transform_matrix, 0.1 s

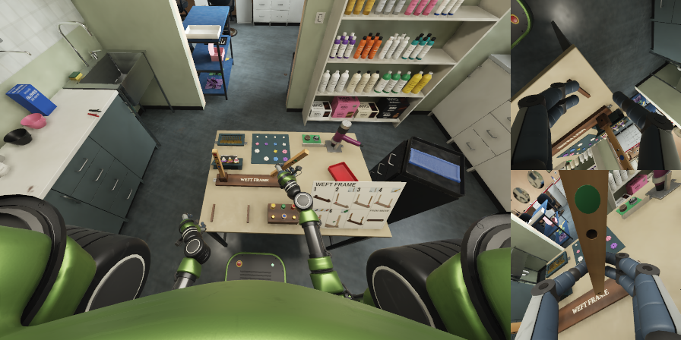R 555 -129 234, 87 -4 -48, -29 -85 -44, 15, tips 0 -16 144, 12 16 146, -12 16 146. L 299 300 121, 47 17 -87, 54 73 43, 48, tips 0 33 145, 12 -32 147, -12 -32 147. Base. Camera 98 3 956, 51 2 -86, 4 -100 0
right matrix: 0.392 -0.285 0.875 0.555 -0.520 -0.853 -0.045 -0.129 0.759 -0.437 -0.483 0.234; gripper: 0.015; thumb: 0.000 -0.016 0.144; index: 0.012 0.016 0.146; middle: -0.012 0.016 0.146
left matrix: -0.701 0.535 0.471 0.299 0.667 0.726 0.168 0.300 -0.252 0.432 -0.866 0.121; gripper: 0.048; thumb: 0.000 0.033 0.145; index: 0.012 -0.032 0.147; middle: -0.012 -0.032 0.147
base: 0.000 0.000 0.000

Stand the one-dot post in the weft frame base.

right matrix: 0.414 -0.210 0.886 0.569 -0.338 -0.939 -0.065 -0.146 0.845 -0.272 -0.460 0.232; gripper: 0.001; thumb: 0.000 0.012 0.131; index: 0.012 -0.010 0.133; middle: -0.012 -0.010 0.133
left matrix: -0.701 0.536 0.471 0.299 0.668 0.725 0.169 0.300 -0.251 0.433 -0.866 0.121
